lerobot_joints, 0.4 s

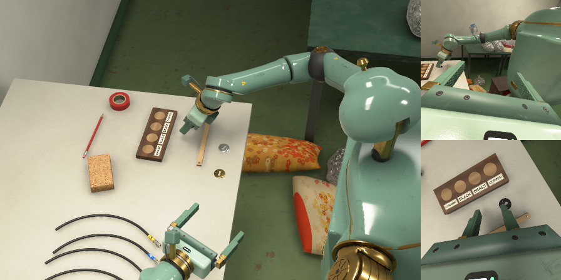R joints 62 50 -62 92 -158 82 28, 605 -333 46, 47 -8 -88, -19 -98 -1, 44. L joints 42 43 -23 108 -73 96 -94, 391 126 286, -34 -94 -7, -94 35 -4, 110. Torso joints 295. Camera 156 936 1564, 19 -62 -76, -96 -28 -1
{"right_j1.pos": 61.6, "right_j2.pos": 50.1, "right_j3.pos": -62.1, "right_j4.pos": 91.5, "right_j5.pos": -157.6, "right_j6.pos": 81.7, "right_j7.pos": 27.9, "right_grip.pos": 40, "left_j1.pos": 41.5, "left_j2.pos": 42.8, "left_j3.pos": -23.5, "left_j4.pos": 108.0, "left_j5.pos": -73.0, "left_j6.pos": 96.4, "left_j7.pos": -93.9, "left_grip.pos": 100, "t1.pos": 294.6}

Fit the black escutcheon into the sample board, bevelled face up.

{"right_j1.pos": 61.7, "right_j2.pos": 50.2, "right_j3.pos": -61.7, "right_j4.pos": 89.9, "right_j5.pos": -156.8, "right_j6.pos": 81.0, "right_j7.pos": 27.0, "right_grip.pos": 40, "left_j1.pos": 41.5, "left_j2.pos": 42.8, "left_j3.pos": -23.5, "left_j4.pos": 108.0, "left_j5.pos": -73.0, "left_j6.pos": 96.4, "left_j7.pos": -93.9, "left_grip.pos": 100, "t1.pos": 294.6}
